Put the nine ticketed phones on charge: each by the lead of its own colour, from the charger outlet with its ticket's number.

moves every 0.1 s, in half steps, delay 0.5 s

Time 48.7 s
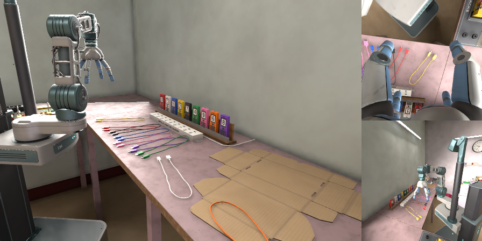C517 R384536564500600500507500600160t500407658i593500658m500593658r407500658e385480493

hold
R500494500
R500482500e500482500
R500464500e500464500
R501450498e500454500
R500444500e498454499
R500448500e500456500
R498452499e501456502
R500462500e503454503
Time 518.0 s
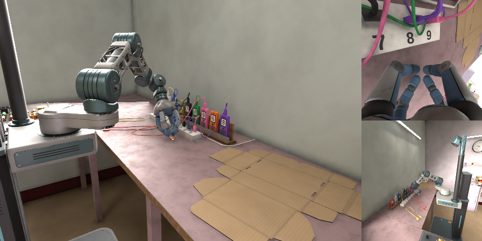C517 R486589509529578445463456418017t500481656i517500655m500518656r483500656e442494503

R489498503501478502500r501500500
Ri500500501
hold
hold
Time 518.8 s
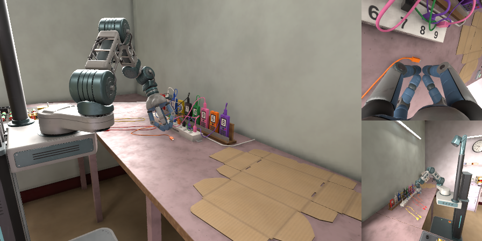C517 R480584510540583462493461408011t500485657i515500657m500515657r485500657e434483489

R516518501492528493500
R518520503492530493500
R518518503492528493500
R516516503492526493500
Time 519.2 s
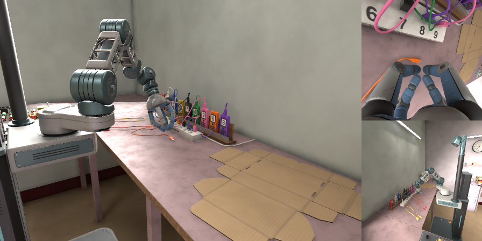C517 R481584510539583459490460409016t500482657i518500657m500517657r482500657e435484491

R510512501493520496500
R506508500494512498500
hold
hold
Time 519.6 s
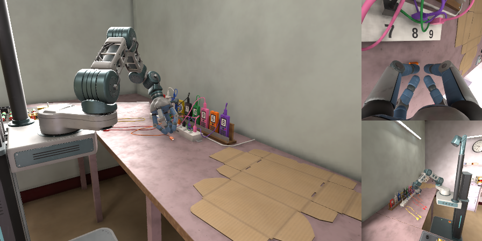C517 R484588510534578448471456415021t500480658i520500658m500520657r480500657e439491500

hold
R500502500
R502506501
R502510501
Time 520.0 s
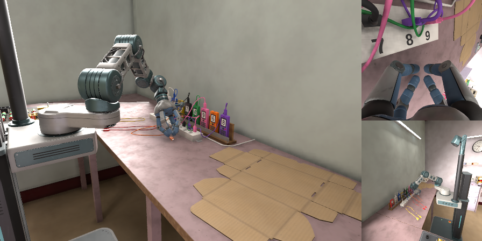C517 R486590510528575439458453423021t500480658i520500658m500520657r480500657e443497508

R500514500
R500516500
R502516501
R502514501
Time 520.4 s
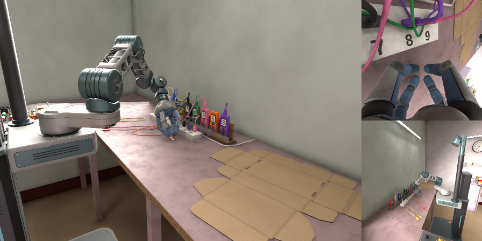C517 R486590510528574439458452423021t500480658i520500658m500520657r480500657e443497508

R500512500
R500510500500500500500
Rt500498501
Rr498500502
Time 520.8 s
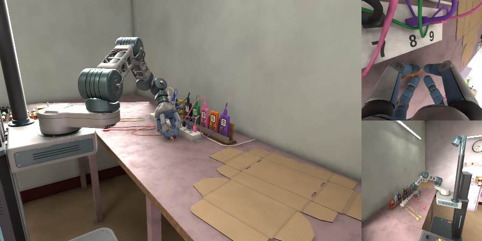C517 R486593510528574439458452423021t500480657i520500658m500520657r480500657e443499509

Rt500497502r497500502
Rt500497501i495500500m500495500
Rt500501500i496500498m500496498r501500499
Ri495500498m500496498r502500499
hold
Ri499500499
hold
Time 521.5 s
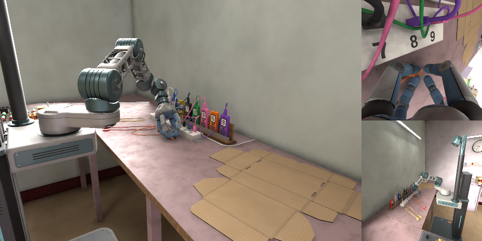C517 R487594510528574439457453423019t500482657i520500658m500520657r482500657e443500510

hold
R501506498
R501502498
R501494498
R501486498
R500480500
R500480500t500502499i499500500m500499500r503500499
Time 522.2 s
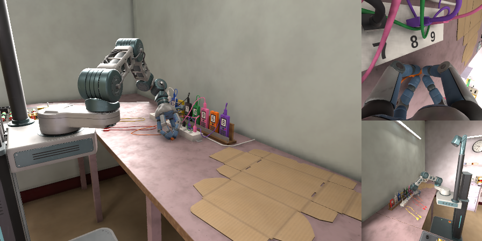C517 R487594510528574439457453423014t500482656i515500655m500515655r482500656e443500510

R500484500
R500490500t500502501i500500502m500500502r501500502
Rt500499501i502500501m500502501r498500501
Rt500501500i499500500m500499500r501500500
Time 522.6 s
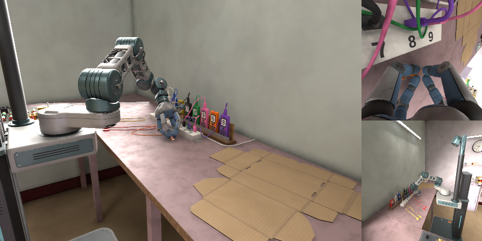C517 R487592510528574439457453423014t500482657i515500655m500515655r483500656e443499509

Ri499500500m500499500r501500500
Rt500503499i497500499m500497499r504500499
Rr503500499
Rt500499500i500500501m500500501r501500500
